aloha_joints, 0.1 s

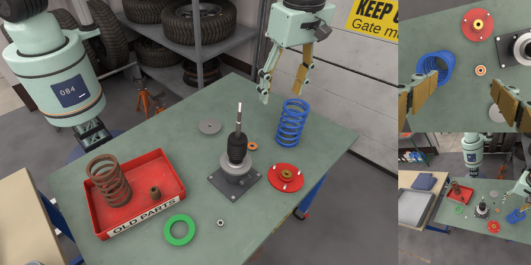R joints -28 51 77 -1 53 -130, 849 437 238, -1 -1 -100, -37 -93 2, 102. Torso joints 151. Camera 1141 -109 665, -56 43 -71, 66 75 -6
[-0.494, 0.896, 1.337, -0.010, 0.925, -2.265, 0.58, 0.151]

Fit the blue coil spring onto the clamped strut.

[-0.520, 0.955, 1.235, 0.000, 0.949, -2.245, 0.58, 0.151]
